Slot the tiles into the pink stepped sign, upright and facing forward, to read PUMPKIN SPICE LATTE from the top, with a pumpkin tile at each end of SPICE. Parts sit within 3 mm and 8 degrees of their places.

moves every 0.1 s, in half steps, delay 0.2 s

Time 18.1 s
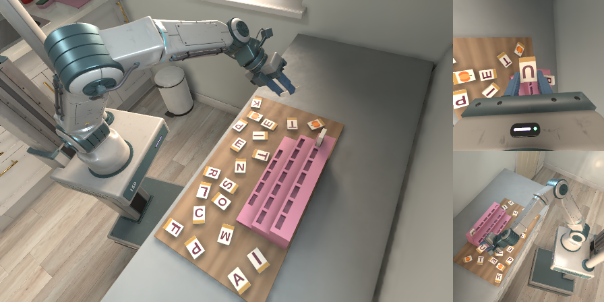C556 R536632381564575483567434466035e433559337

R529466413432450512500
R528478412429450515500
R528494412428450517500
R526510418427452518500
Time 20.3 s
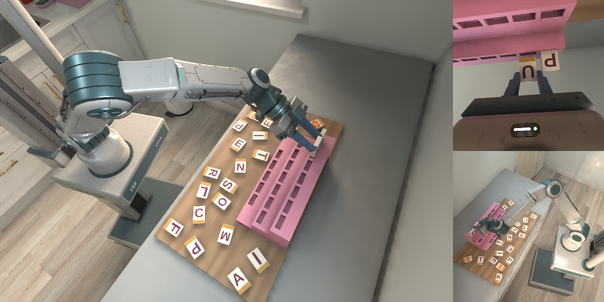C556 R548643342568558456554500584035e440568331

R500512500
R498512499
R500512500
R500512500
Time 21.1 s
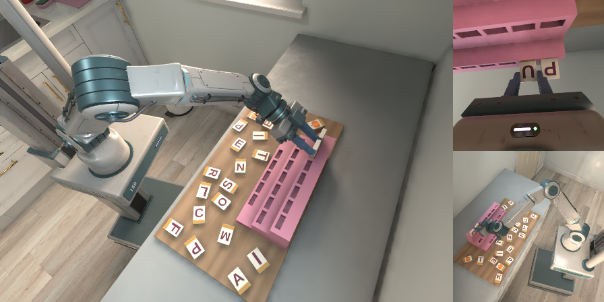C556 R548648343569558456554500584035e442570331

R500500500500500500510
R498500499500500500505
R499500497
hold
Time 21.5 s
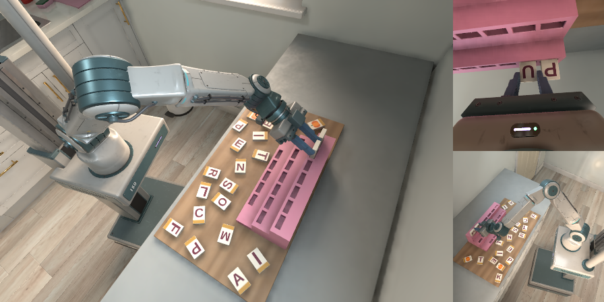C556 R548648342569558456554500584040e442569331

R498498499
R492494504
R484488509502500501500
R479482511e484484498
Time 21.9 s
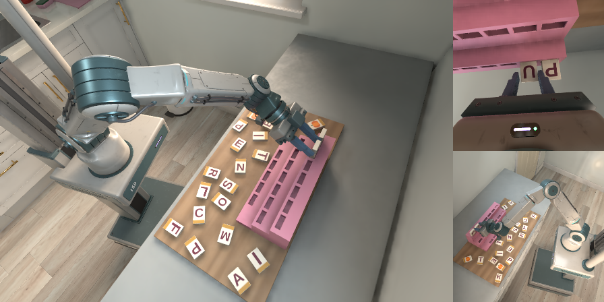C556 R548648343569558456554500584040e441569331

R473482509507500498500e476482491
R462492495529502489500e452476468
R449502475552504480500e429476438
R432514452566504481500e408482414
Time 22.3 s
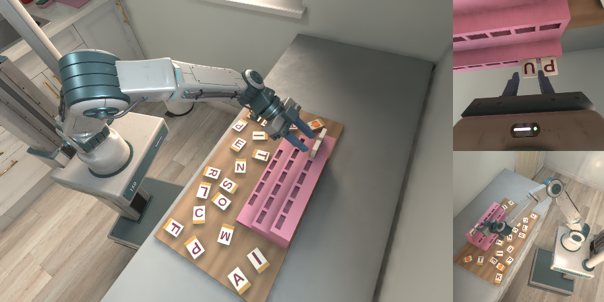C556 R542645344570560461554492584040e436565329

R423524438571504487507e396494399
R415530429570504495500e389506396
R412532426570506502500e388514409
R416532427565506509500e402500448
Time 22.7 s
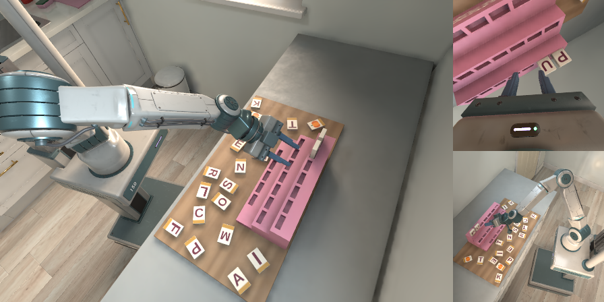C556 R527649333575564487554450568047e416563310

R425532437558506515500
R445524452544504514500
R466510464531504509500e520442592
R469508469524504509500e518470557
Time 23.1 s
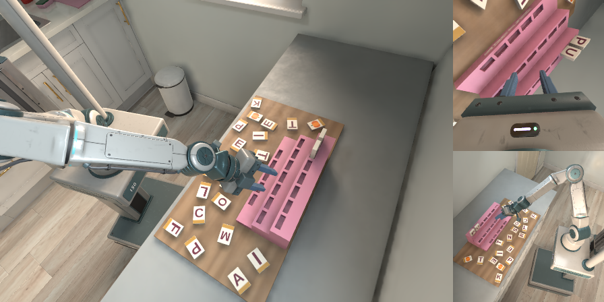C556 R512655320570570511561432541047e404557312

R451520453536508519500e516490527
R436528441547510528500e520502509
R423538432558514540500e524518485
R417542425561518550500e530534464
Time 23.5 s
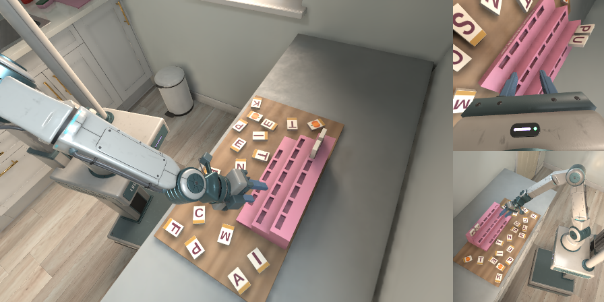C556 R503658312563573525570432521047e408553320

R418542426561520556500
R426540433559522560500
R439536444553522560500
R456532458545520557500
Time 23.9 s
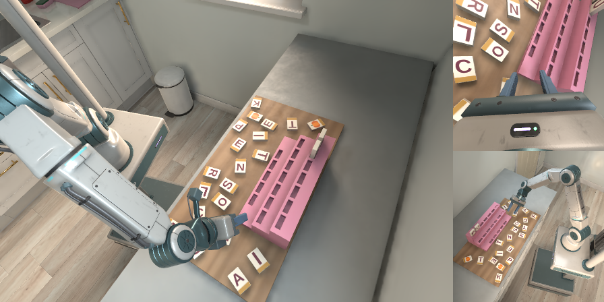C556 R487666297541576550591460485047e414562311

R475524476532514546500
R488516487523510532500
R495508496513506517500
hold
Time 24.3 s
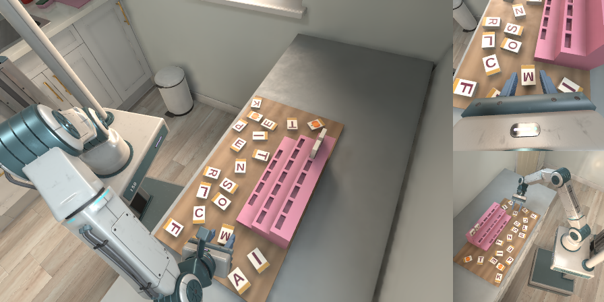C556 R480671291524572566595497469047e422572304

hold
hold
hold
R504518499
R506534500501498498500
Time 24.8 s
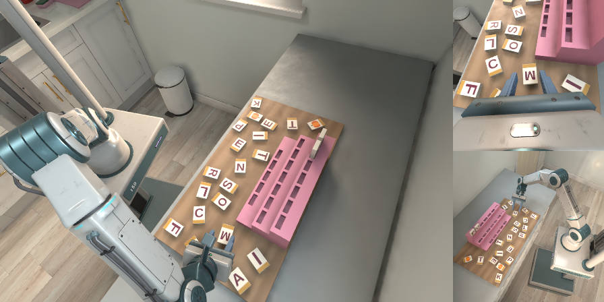C556 R480671291522571567595501468047e422574303

R504538499
R502528501
hold
hold
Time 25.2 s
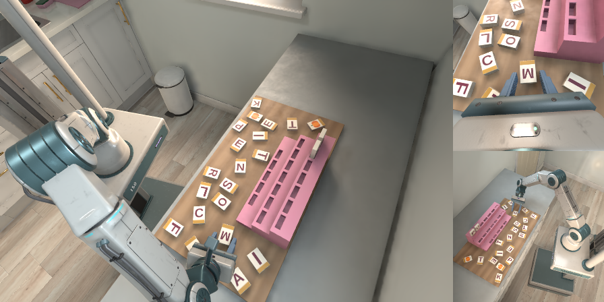C556 R481678291522570567595500469047e424578301

R500500500
R498500499500500500479
hold
hold
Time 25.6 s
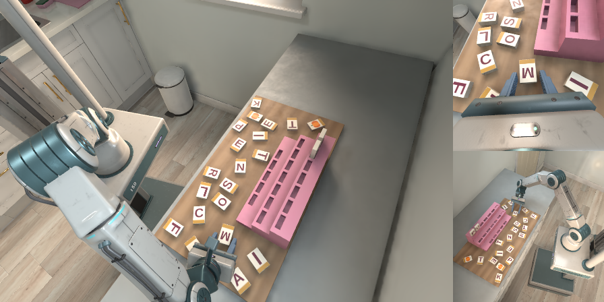C556 R481678291522570567595500469035e424578301

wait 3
R502476501495496502500
R507452505486492503500
R525432520466480507500
R547430536449468511500
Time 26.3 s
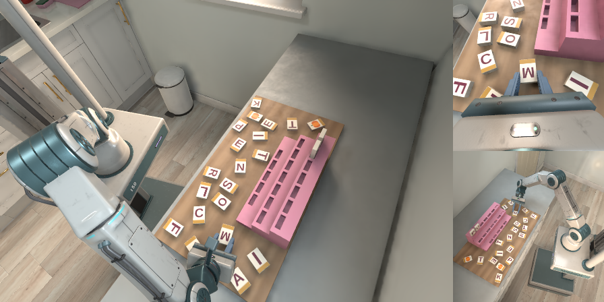C556 R481676291521572566595500470035e424574304

R573426552435460508500
R586428561431456503500
R593432568431454496500
R599436568433452491500
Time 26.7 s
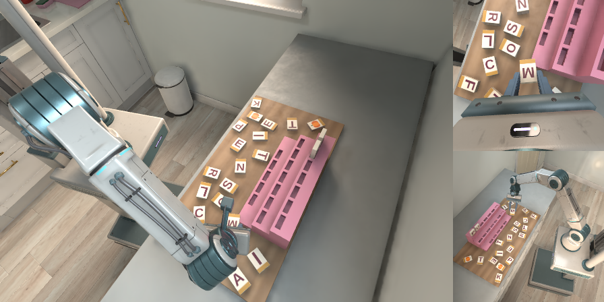C556 R492661298504592539600499492035e430562326

R602442571435450485500
R604444572437450479500
R603452573441446474500
R602458571443444471500
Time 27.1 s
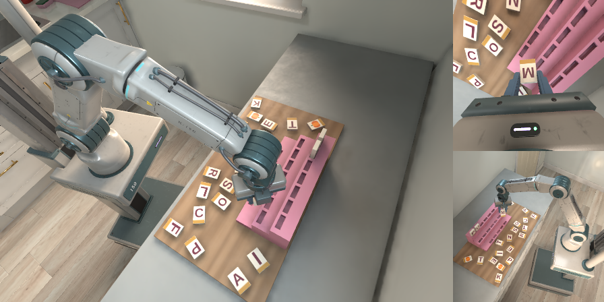C556 R512649312505600494596496528035e433556348

R597468567448442468500
R589476560453444466500
R568492546462450469500
R548506532472458473500
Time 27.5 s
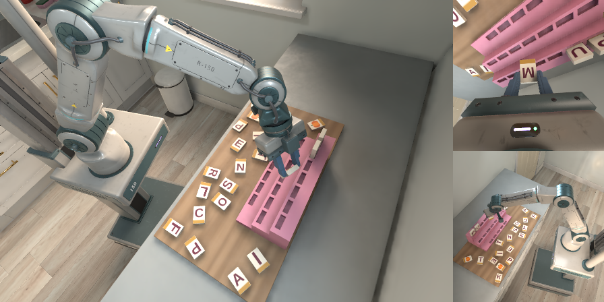C556 R532640327533588465577497564035e433554362

R525514518480470480500
R512516509488480487500
R504510501494488494500
R501506498497494497500
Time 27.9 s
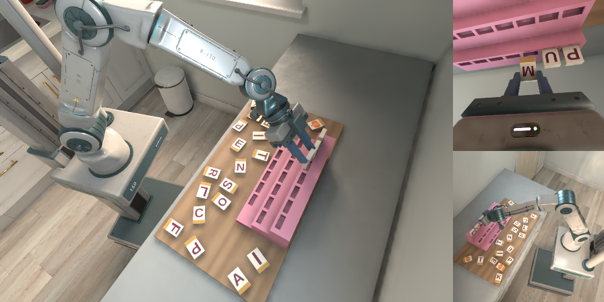C556 R541641333557573462556500583035e433554370

hold
hold
R500502500
hold
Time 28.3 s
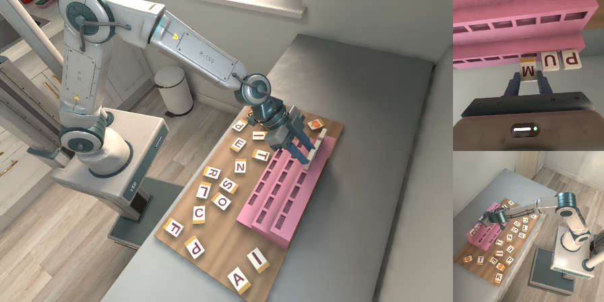C556 R541642333560571463553500585035e433554371

hold
hold
R500502500
R503506503
R504508506
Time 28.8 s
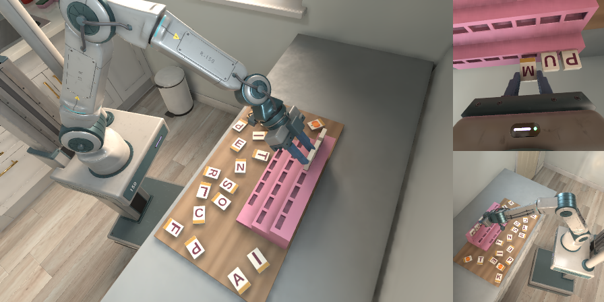C556 R541642333560571462553500585035e433555371

R504510506499500502500
R502510501
R500512500
R500518500
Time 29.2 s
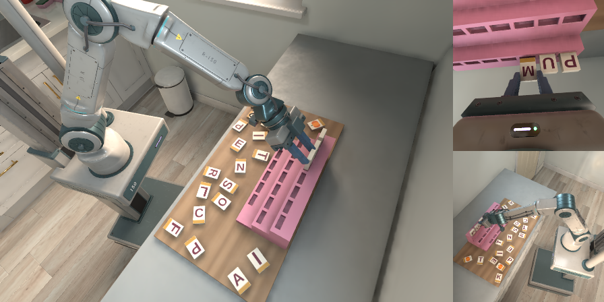C556 R542644334559571462553500585035e434556372

R500522500
R501526498
R501530498
R502502501499500502500
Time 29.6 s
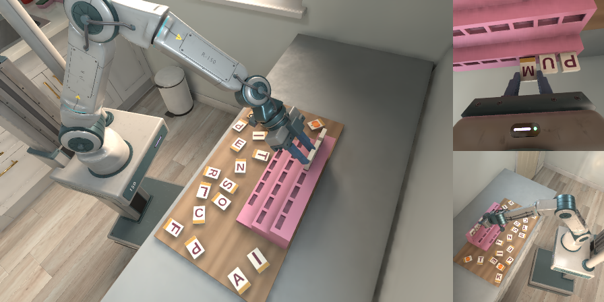C556 R542644334561570463553499585035e434556373

R502502501498500506500
R504500499499500504500
hold
hold
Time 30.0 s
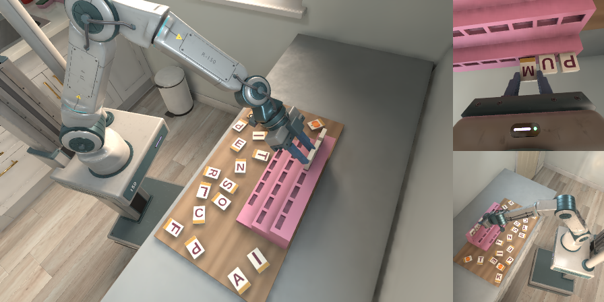C556 R542644334560570462553500585035e434556372

hold
R500502500499500502500
R500500500
R500498500501500503500
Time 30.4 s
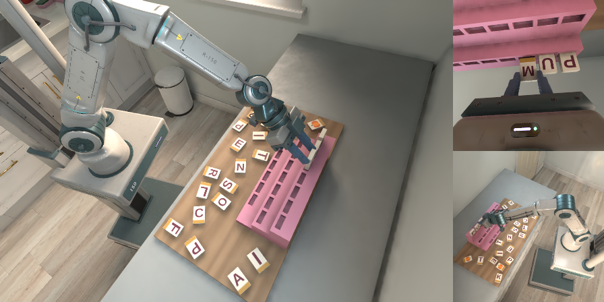C556 R542644334560571463553500585035e434556372

R499498497501498503500
R498498495
R499502497499500502500
R500506500
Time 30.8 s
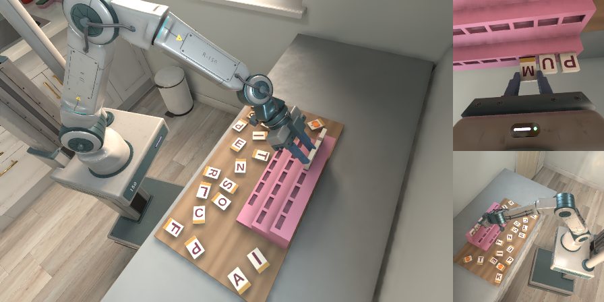C556 R542644334559572463552500585035e434555371

R502510501
R500512500
R500512500
R498512499
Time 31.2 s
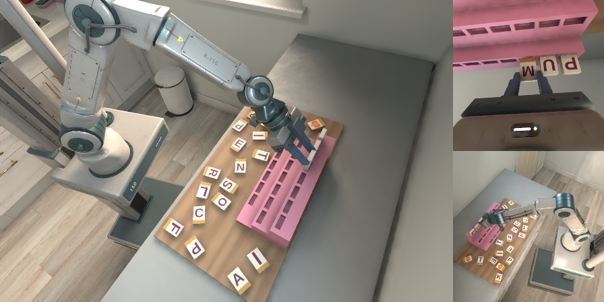C556 R542645334559572463553501585035e435556371

R498512499
R498510499
hold
hold
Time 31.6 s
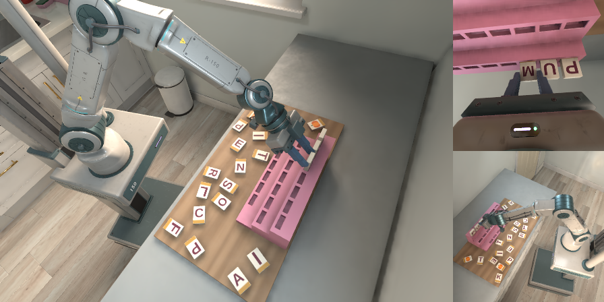C556 R542647334559572463553501585035e436557372

R498504499501500503510
R498504499501500503505
hold
hold
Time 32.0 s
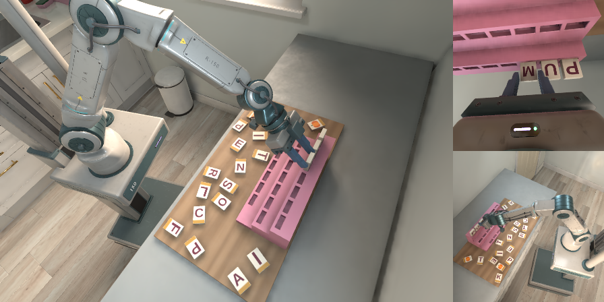C556 R542648333559572463553501585041e436557372

R497496501
R490488503
R484482509
R481476512
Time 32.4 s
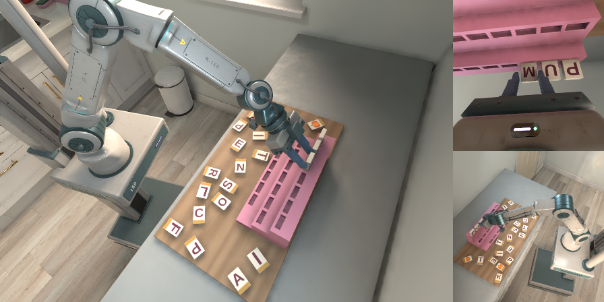C556 R541647334558572463553501585040e435556372

R471480502497508508500
R455490488493524525500
R434504470492536540500
R412518449497542550500
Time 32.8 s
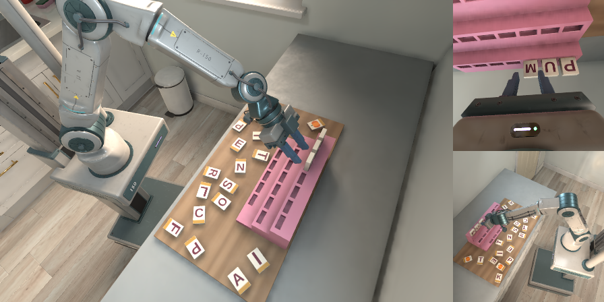C556 R535643334551575458558506581040e431553372

R395528430506540555507
R391532424514536556500
R389536424521532552500
R391538424527530548500
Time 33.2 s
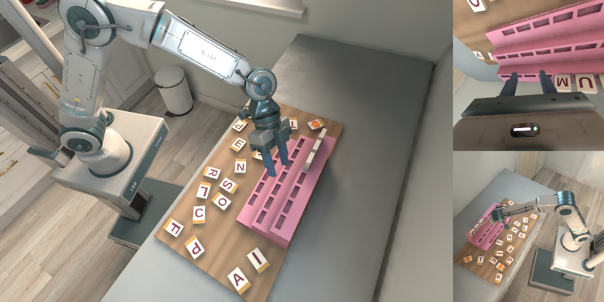C556 R516648322509587452571528564047e434555366

R390538422534528546500
R393540421540524542500
R394540423548522539500
R396540424552520534500
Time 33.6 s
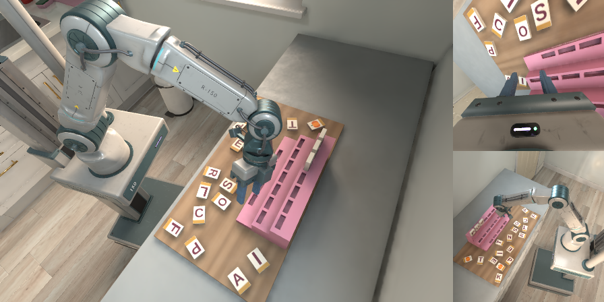C556 R494656307473593474572538558047e438559352

R399542427558520527500
R401544428565520521500
R409542433567518514500
R425538443564514506500
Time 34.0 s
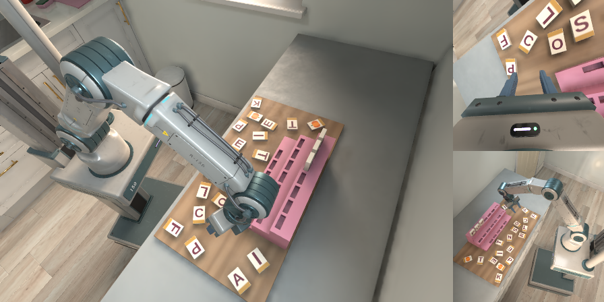C556 R473664293454587516574528561047e440568330

R446530461555512501500
R468522478544510497500
R484514490527506497500
hold
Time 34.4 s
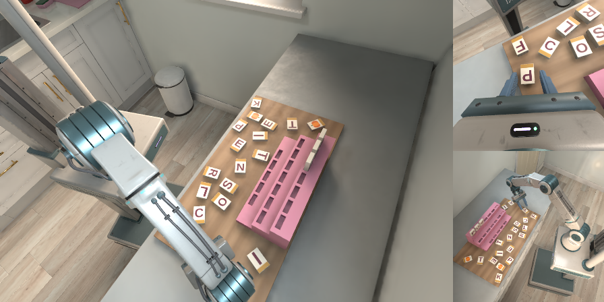C556 R461671284456573552579504561047e437581309

R499500502502500501500
R500500500
hold
R500510500
